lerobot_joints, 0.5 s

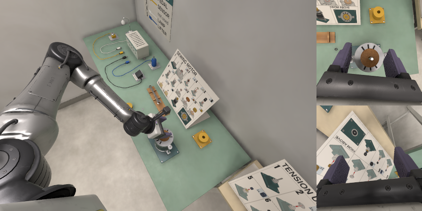R joints -22 46 25 118 52 -94 138, 326 -513 1109, 18 1 -98, -71 69 -13, 94. L joints 68 58 -116 130 2 -49 -99, 398 195 1084, 59 -33 -74, -48 -88 0, 67. Torso joints 599. Base. Head 45 61. Camera 206 46 1731, 34 34 -88, 71 -71 0
{"right_j1.pos": -21.8, "right_j2.pos": 46.2, "right_j3.pos": 25.0, "right_j4.pos": 117.7, "right_j5.pos": 51.7, "right_j6.pos": -94.1, "right_j7.pos": 137.9, "right_grip.pos": 100, "left_j1.pos": 67.6, "left_j2.pos": 58.3, "left_j3.pos": -115.7, "left_j4.pos": 130.2, "left_j5.pos": 2.2, "left_j6.pos": -49.4, "left_j7.pos": -98.9, "left_grip.pos": 71, "t1.pos": 599.4, "forward.pos": 0.0, "left.pos": 0.0, "turn_left.pos": 0.0, "pan.pos": 45.1, "tilt.pos": 61.1}

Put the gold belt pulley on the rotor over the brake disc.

{"right_j1.pos": -21.8, "right_j2.pos": 46.2, "right_j3.pos": 25.0, "right_j4.pos": 117.7, "right_j5.pos": 51.7, "right_j6.pos": -94.1, "right_j7.pos": 137.9, "right_grip.pos": 100, "left_j1.pos": 58.8, "left_j2.pos": 69.2, "left_j3.pos": -112.2, "left_j4.pos": 122.6, "left_j5.pos": -12.8, "left_j6.pos": -39.1, "left_j7.pos": -88.6, "left_grip.pos": 71, "t1.pos": 599.4, "forward.pos": 0.0, "left.pos": 0.0, "turn_left.pos": 0.0, "pan.pos": 45.0, "tilt.pos": 61.1}
